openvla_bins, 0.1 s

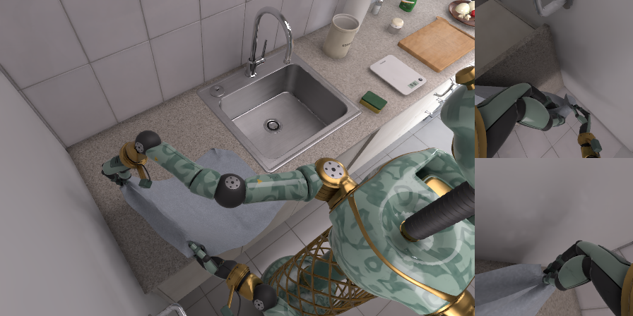R -311 62 793, -9 52 85, -100 -7 -7, 0, tips 12 31 105, 18 39 105, 4 37 105. L -108 208 702, -67 -72 -18, 44 -19 -88, 0, tips 13 -33 105, 18 -42 105, 4 -36 104. Camera 1867, 5 -52 -85

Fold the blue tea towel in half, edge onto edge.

129 124 123 129 123 130 0 128 128 128 128 128 128 128 128 128 128 125 123 122 124 130 0 128 128 128 128 128 128 128 128 128
